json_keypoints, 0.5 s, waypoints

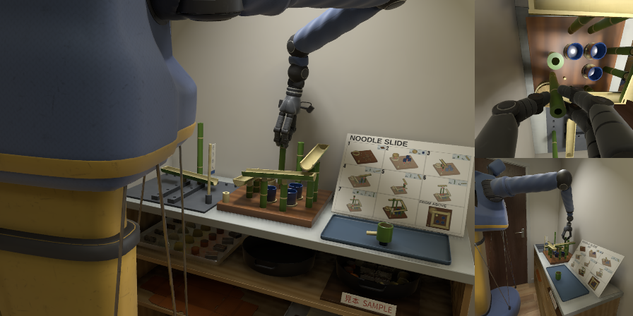R 804 -321 1021, -3 13 -99, -96 26 6, 9, tips 0 -16 176, 15 16 178, -15 16 177. Base. Camera -751 -500 1341, 94 22 -24, 23 -97 3
{"arm": {"points": [807.9, -336.3, 1139.4, 818.3, -324.3, 1019.6, 790.2, -316.8, 1021.5], "thumb": [0.0, -15.7, 175.6], "index": [15.2, 15.7, 177.6], "middle": [-15.2, 16.2, 177.1]}, "base": [0.0, 0.0, 0.000]}

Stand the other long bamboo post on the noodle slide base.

{"arm": {"points": [807.9, -336.1, 1122.4, 814.1, -323.0, 1002.8, 794.5, -317.8, 1004.1], "thumb": [0.0, 2.3, 167.5], "index": [15.2, -0.1, 170.8], "middle": [-15.2, 1.4, 171.1]}}
